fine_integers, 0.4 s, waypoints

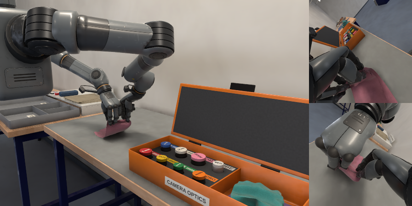R 497 7 85, -8 1 -100, 8 100 0, 0, tips 15 39 125, 24 53 125, 6 53 125, -14 43 56. L 414 2 84, 9 -5 -100, 10 99 -4, 0, tips 16 -26 123, 23 -42 122, 6 -42 122, -14 -43 56. Camera -159 -885 397, 67 71 -21, 73 -68 0
49730,729,8524,-1251,-30593,-104,0,1533,3934,12471,2398,5292,12547,560,5322,12506,-1356,4285,5623,41404,194,8356,1436,30496,-656,0,1633,-2617,12259,2303,-4174,12164,560,-4228,12206,-1353,-4251,5625

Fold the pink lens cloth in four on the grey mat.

49424,-3025,6478,-1251,-30589,-88,48,1931,6086,11696,2295,4060,12058,560,4347,11980,-1339,4226,5671,40946,-3637,6426,1421,30472,-677,0,1856,-3802,11972,2295,-3879,12024,560,-3940,12028,-1340,-4237,5656
